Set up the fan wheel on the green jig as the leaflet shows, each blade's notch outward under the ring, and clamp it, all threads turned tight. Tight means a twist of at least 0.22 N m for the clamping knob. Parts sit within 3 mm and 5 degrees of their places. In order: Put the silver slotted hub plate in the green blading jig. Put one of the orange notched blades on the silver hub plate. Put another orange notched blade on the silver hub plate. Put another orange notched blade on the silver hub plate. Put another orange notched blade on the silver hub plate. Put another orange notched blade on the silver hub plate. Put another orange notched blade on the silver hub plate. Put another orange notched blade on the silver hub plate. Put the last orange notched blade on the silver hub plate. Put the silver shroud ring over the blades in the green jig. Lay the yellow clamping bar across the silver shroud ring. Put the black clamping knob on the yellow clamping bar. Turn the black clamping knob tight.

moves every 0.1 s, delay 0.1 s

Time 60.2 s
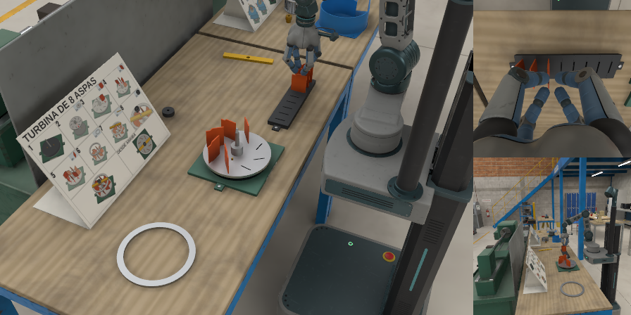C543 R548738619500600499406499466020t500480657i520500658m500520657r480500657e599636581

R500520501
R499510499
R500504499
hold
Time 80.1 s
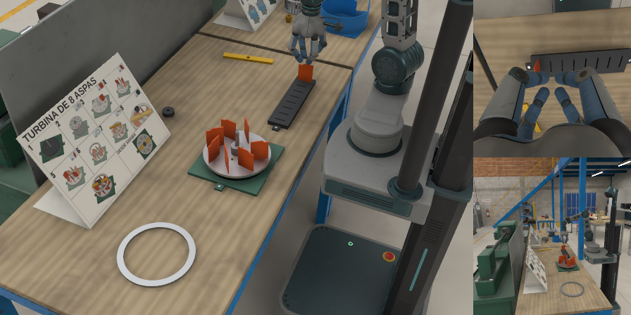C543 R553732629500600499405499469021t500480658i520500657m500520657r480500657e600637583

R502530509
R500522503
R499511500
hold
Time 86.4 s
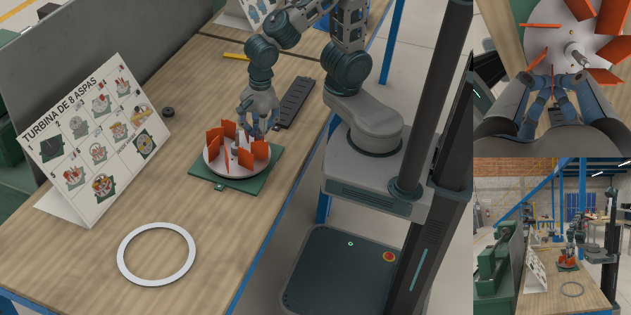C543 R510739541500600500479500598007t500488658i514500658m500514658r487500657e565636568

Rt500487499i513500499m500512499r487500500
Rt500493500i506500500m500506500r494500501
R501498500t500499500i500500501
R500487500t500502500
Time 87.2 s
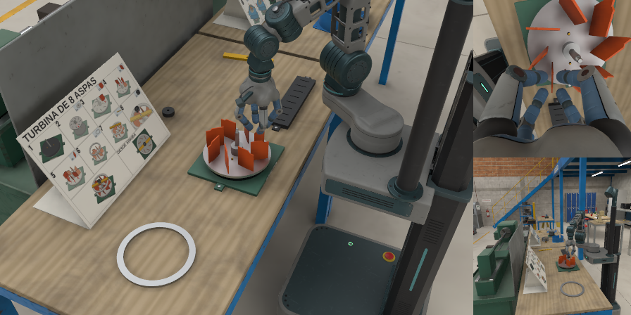C543 R509730540499600500479500598028t500477657i523500658m500524657r476500658e567636569

R463494451500503499500
R460501446500504500500
R460502445500505500500
R461502446500505500500
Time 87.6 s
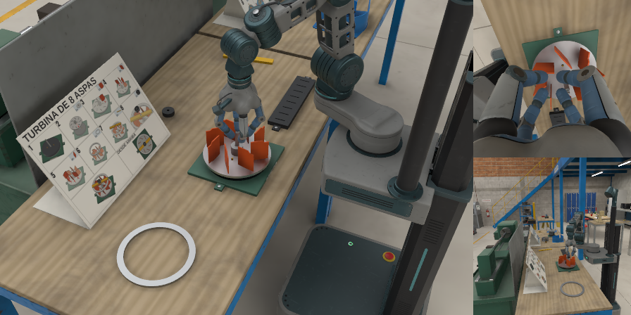C543 R494725521500600500483500598028t500477657i523500658m500524657r477500658e552637558

R460502446500505501500
R460502446500505501500
R460502446500506501500
R460502446499506501500
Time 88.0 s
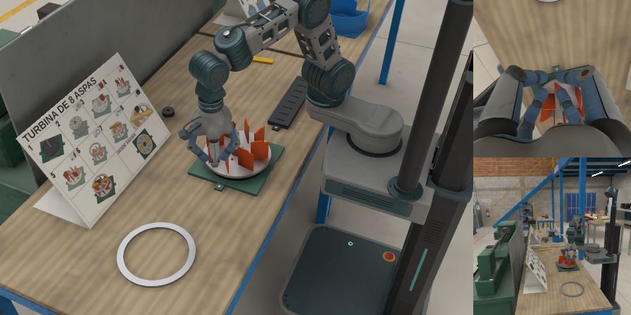C543 R478726498501600501490500600028t500477657i523500658m500524657r477500658e533643540

R460503446499506501500e463527455
R461504447500505502500e465531452
R460508447500505502500
R461515447499504501500
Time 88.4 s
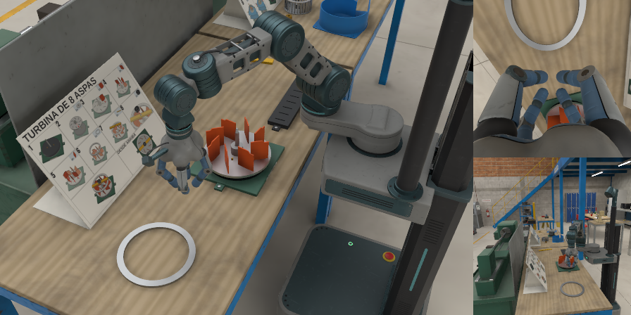C543 R461727476501600501499499600028t500477657i523500658m500524657r477500658e517654520

R464523451499504501500
R471536462
R479545473500502501500
R488542486
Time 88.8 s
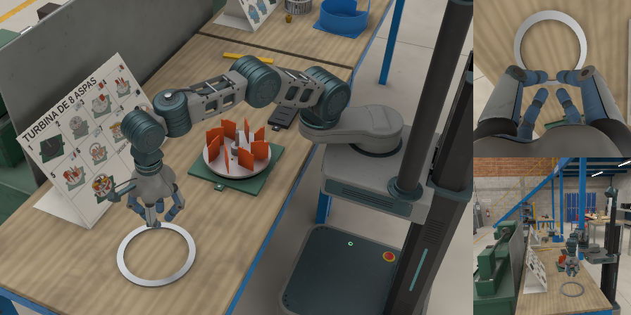C543 R446737456501600500504500600028t500477657i523500658m500524657r477500658e504671499

R495533495
R499517500
R500506500
hold
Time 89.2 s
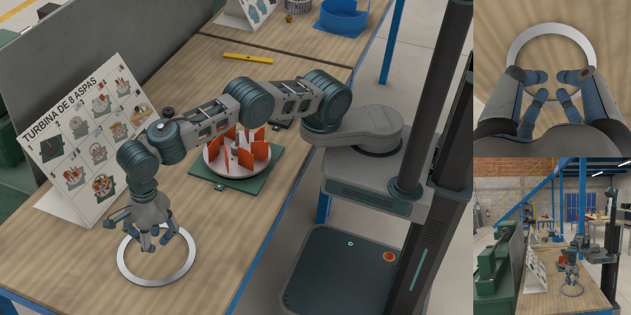C543 R443750452501600500505499600028t500477657i523500658m500524657r477500658e501679494

hold
hold
hold
R501510500t500488500i512500500m500512500r488500500
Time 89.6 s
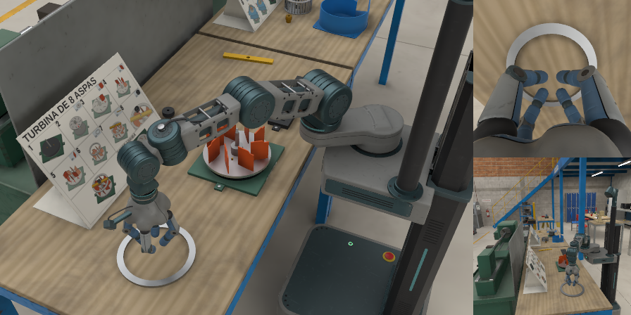C543 R443751452500600500505500600028t500477657i523500658m500524657r477500658e501679494

R501520500t500476500i524500500m500524500r476500500
R501524500t500470501i534500500m500534500r466500500
R501522500t500468500i533500499m500533500r467500499e498511501
R501518500i523500499
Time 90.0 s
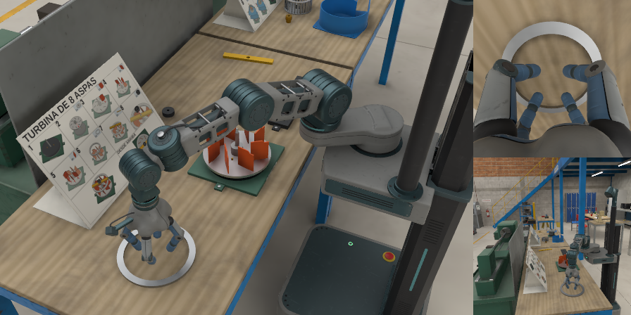C543 R443757452501600500505500600069t500456658i543500658m500543658r457500658e501681494

R499513500
R500507500
Rm500505500r497500500
R500507501t500498500
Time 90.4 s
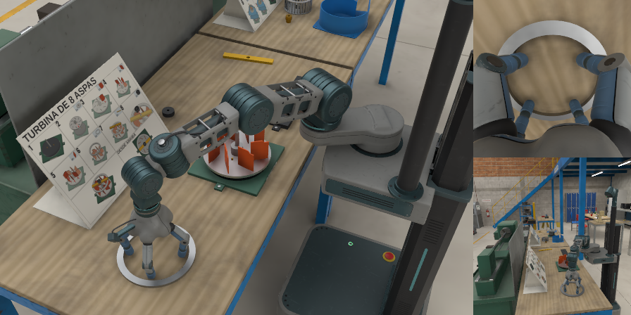C543 R444761452500600500505500600108t500436657i565500657m500563657r436500657e500683494

Rm500506500
Rt500493500i504500500m500511500r493500500
Rt500479499i516500500m500525499r479500499
Rt500464497i530500499m500539496r464500497
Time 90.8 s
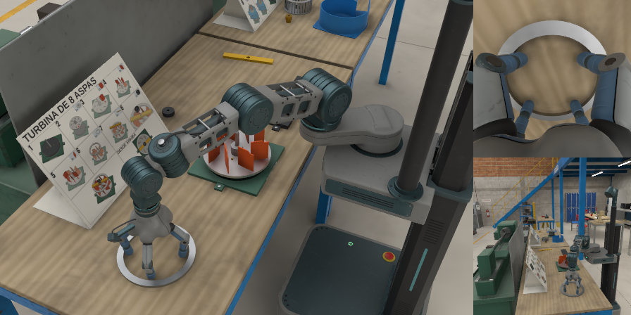C543 R443761452500600500505500600115t500432657i567500657m500566657r433500657e500683494

Rt500468496i531500498m500537494r465500495
Rt500469493i531500494m500536491r467500492
Rt500467488i534500489m500537486
Rt500464485i537500486m500540483r464500485
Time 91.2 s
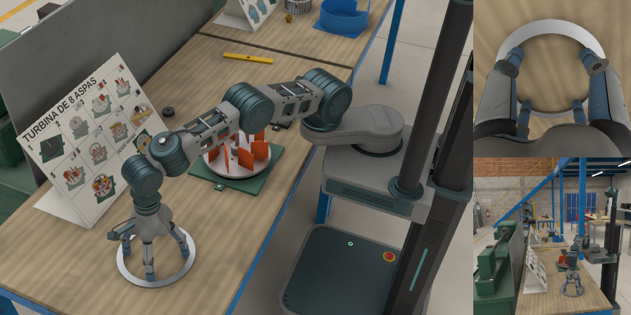C543 R443760452500600500505500600128t500426665i572500664m500572665r426500664e500683494

Rt500461482i540500484m500544480r461500483
R500510501t500458480i543500482m500547478r458500481
R500501501t500454477i546500478m500550474r455500478
R500491501t500451475i550500475m500554471r453500476
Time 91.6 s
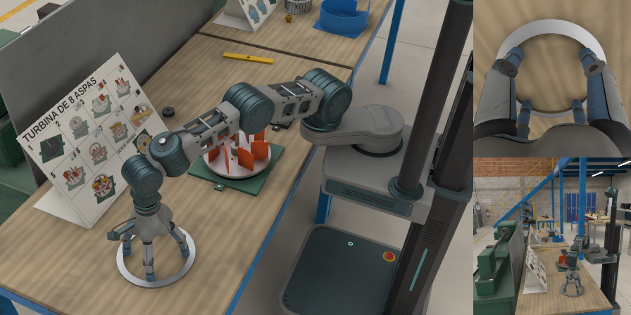C543 R443760452500600501505499600128t500426664i572500665m500572665r426500664e500683494

R500482501t500450474i553500472m500557468r450500473
R501478500t500450473i556500468m500560464r447500470
R500485500i559500465m500561462r444500467
R500495500i560500463m500561462r441500464
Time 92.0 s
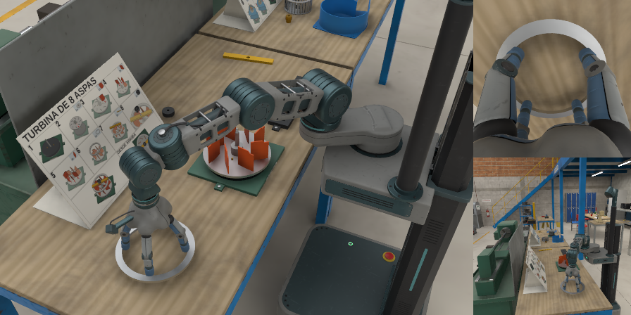C543 R444754452500600500505500600128t500426664i572500665m500572665r426500664e501680495

Ri560500464m500561463r441500464
hold
R500497500
R500488500
R501476502
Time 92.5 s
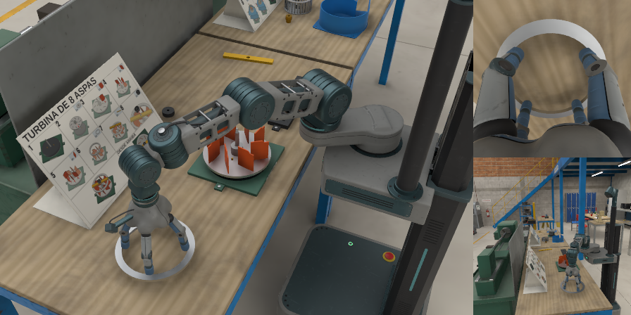C543 R444753452500600500505500600128t500426663i572500665m500572665r426500664e501680495

R505461508
R510451516i561500464
R518452530e516465532
R525460542500500500500
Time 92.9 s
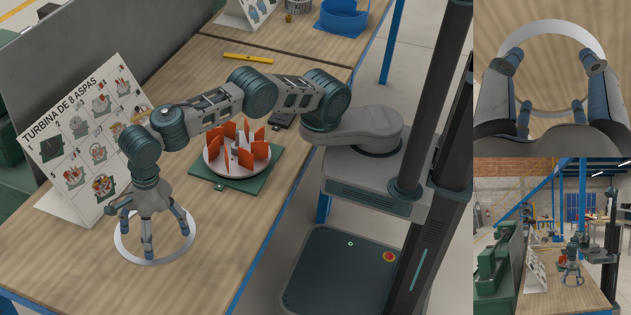C543 R445738455500600500505500600128t500426663i572500665m500572665r426500664e504671498

R529471551i561500463
R532480554
R534488555
R534493557
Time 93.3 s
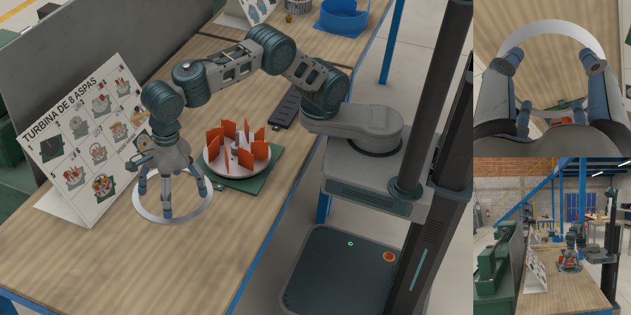C543 R457725475499600500505500600128t500426663i572500665m500572665r426500664e515655518

R534497557
R535499557
R535500557
R535500557
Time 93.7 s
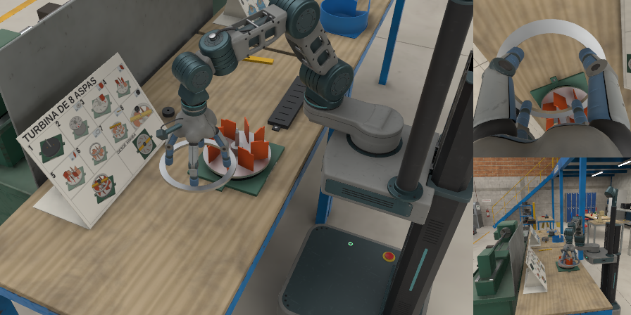C543 R469724495499600500505500600128t500426663i572500665m500572665r426500664e530644539

R534500557
R534500557
R532504554
R529509548
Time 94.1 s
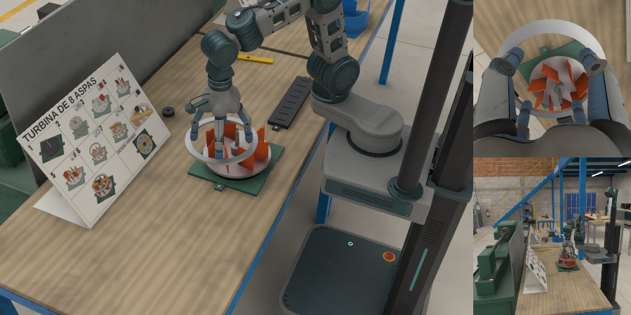C543 R486724522499600500505500600128t500426663i572500665m500572665r426500664e547638556

R519516531
R509518515
R502513504
hold
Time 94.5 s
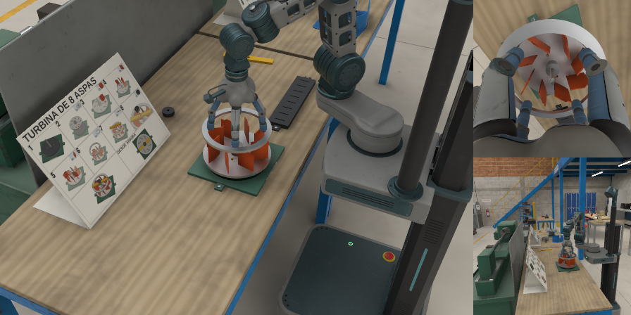C543 R494730536500600500505500600128t500426663i572500665m500572665r426500664e555637563

hold
R500499500
hold
R500502501
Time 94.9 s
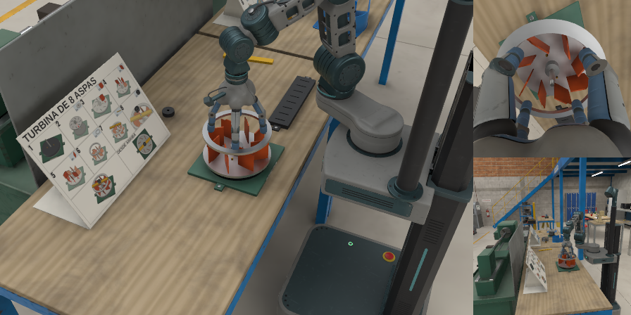C543 R494731537500600500505500600128t500426663i572500665m500572665r426500664e555637563

R499506501
R499509501
R500510501
R500508501
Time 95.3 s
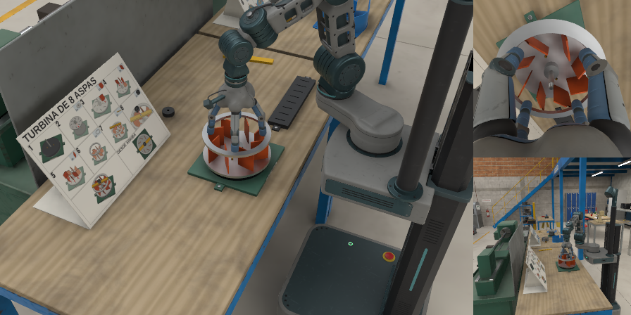C543 R494734537500600500505500600128t500426663i572500665m500572665r426500664e554637563

R500504500
hold
hold
hold
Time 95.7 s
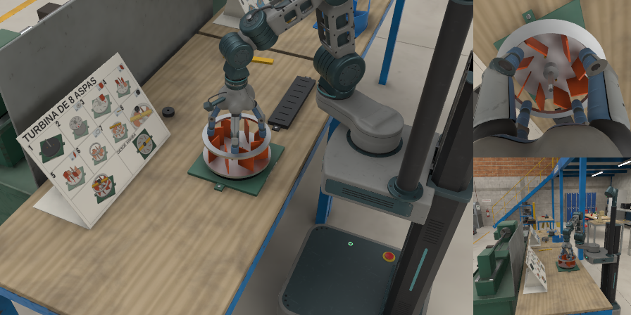C543 R494735537500600501505499600128t500426663i572500665m500572665r426500664e553637562

Rt500466485i543500479m500543479r459500480
Rt500488492i517500490m500517490r485500491
Rt500493494i511500492m500511492r491500493
Rt500499496i505500495m500505495r497500495
Rt500506498i497500497m500498497r503500497
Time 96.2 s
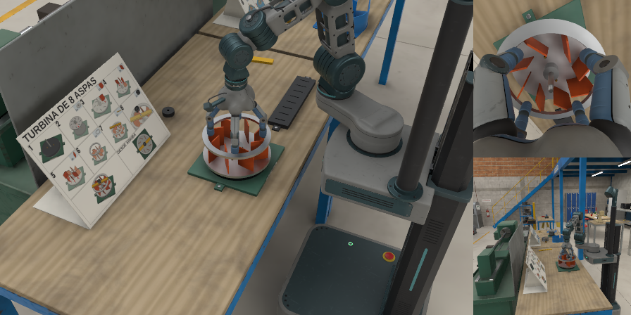C543 R494736537500600501505499600128t500426659i572500660m500572660r426500660e553637562

Rt500509499i493500498m500494498r507500498
Rt500501500i498500500m500498500r502500500
Rt500509500i486500500m500485500r515500500
Rt500502500i497500500m500497500r504500500
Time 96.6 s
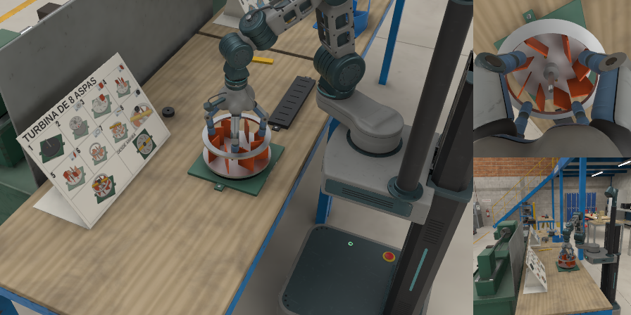C543 R494736537500600500505500600119t500432658i569500657m500569658r430500657e553637562

Rt500506500i492500500m500493500r508500500
R500498500t500499500i503500500m500503500r498500500
R500488500
R500477502
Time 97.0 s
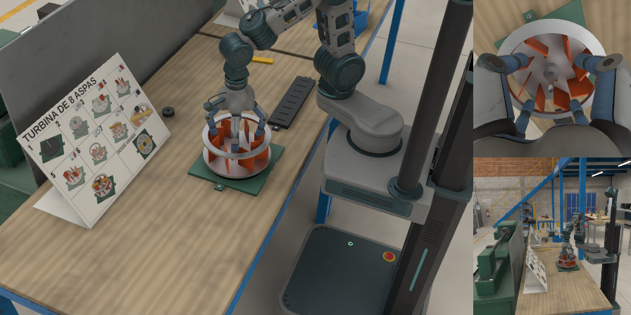C543 R494735537500600500505500600108t500436658i562500658m500563658r437500658e553637562

R502475520500499500500
R503480541500498500500
R504489557500497500500
R504498563500495500500e515502519
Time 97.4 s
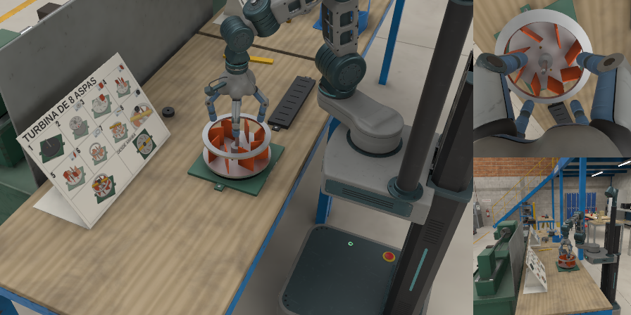C543 R495726545500600500504500600112t500435658i565500658m500565658r435500658e559636567

R505502565501493499500e511503518
R506502566501493500500
R505502565500492500500
R504502564500491500500
